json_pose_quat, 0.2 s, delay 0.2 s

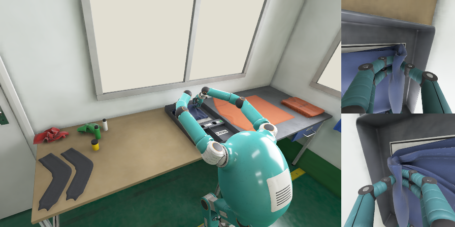R 766 -120 861, 47 1 -88, -88 0 -47, 4, tips 0 -10 143, 12 11 145, -12 11 145. L 762 66 861, 47 1 -88, 88 0 47, 5, tips 0 9 143, 12 -12 145, -12 -12 145. Base. Camera -395 832 1727, 71 -43 -55, -47 -88 8
{"right": {"position": [0.766, -0.120, 0.861], "rotation": [0.174, -0.687, 0.685, -0.169], "gripper": 0.004, "thumb": [0.000, -0.010, 0.143], "index": [0.012, 0.011, 0.145], "middle": [-0.012, 0.011, 0.145]}, "left": {"position": [0.762, 0.066, 0.861], "rotation": [0.170, 0.685, 0.687, 0.174], "gripper": 0.005, "thumb": [0.000, 0.009, 0.143], "index": [0.012, -0.012, 0.145], "middle": [-0.012, -0.012, 0.145]}, "base": [0.000, 0.000, 0.000]}

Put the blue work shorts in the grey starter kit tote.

{"right": {"position": [0.788, -0.120, 0.841], "rotation": [0.182, -0.685, 0.683, -0.178], "gripper": 0.000, "thumb": [0.000, 0.008, 0.134], "index": [0.012, -0.004, 0.139], "middle": [-0.012, -0.004, 0.139]}, "left": {"position": [0.783, 0.066, 0.840], "rotation": [0.178, 0.683, 0.685, 0.183], "gripper": 0.000, "thumb": [0.000, -0.009, 0.133], "index": [0.012, 0.002, 0.139], "middle": [-0.012, 0.003, 0.138]}}
